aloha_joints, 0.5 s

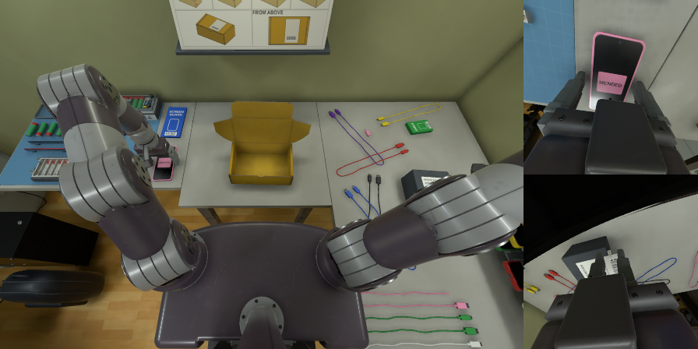R joints 68 36 17 79 0 48 31, 235 -619 923, -1 0 -100, -99 16 0, 25. L joints 27 36 31 86 0 27 -25, 426 371 817, 0 0 -100, 4 -100 0, 90. Torso joints 683. Base. Head 0 63. Camera 5 -1 1539, 45 0 -89, 0 -100 0
[0.465, 0.628, 0.533, 1.508, -0.001, 0.469, -0.428, 0.96, 1.184, 0.620, 0.304, 1.382, -0.005, 0.836, 0.550, 0.26, 0.683, 0.000, 0.000, 0.000, 0.002, 1.100]

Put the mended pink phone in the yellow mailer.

[0.467, 0.644, 0.538, 1.499, 0.002, 0.455, -0.433, 0.96, 1.183, 0.620, 0.304, 1.382, -0.006, 0.836, 0.551, 0.26, 0.683, 0.000, 0.000, 0.000, 0.004, 1.098]
